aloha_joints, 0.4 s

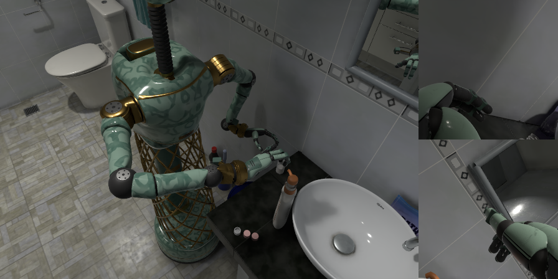R joints 90 26 80 97 -3 2 -92, 438 106 316, 29 63 -72, 20 70 69, 0, tips 54 80 67, 20 68 88, 4 70 93. L joints -21 54 112 95 -77 96 51, 233 314 80, 98 -17 -12, -17 -98 2, 64, tips 12 -1 105, 18 -78 106, 3 -78 106. Torso joints 728. Camera 723 -313 993, -55 37 -75, 59 80 -3
[-0.366, 0.945, 1.958, 1.653, -1.339, 1.679, 0.884, 0.79, 0.012, -0.001, 0.105, 0.018, -0.078, 0.106, 0.003, -0.078, 0.106, 1.579, 0.459, 1.403, 1.693, -0.060, 0.034, -1.598, 0.00, 0.054, 0.080, 0.067, 0.020, 0.068, 0.088, 0.004, 0.070, 0.093, 0.728]

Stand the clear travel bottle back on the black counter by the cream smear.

[-0.467, 1.018, 1.900, 1.823, -1.402, 1.831, 0.831, 0.93, 0.012, 0.005, 0.105, 0.018, -0.083, 0.106, 0.003, -0.083, 0.106, 1.579, 0.458, 1.403, 1.689, -0.060, 0.032, -1.597, 0.00, 0.053, 0.080, 0.067, 0.020, 0.067, 0.088, 0.004, 0.070, 0.093, 0.728]
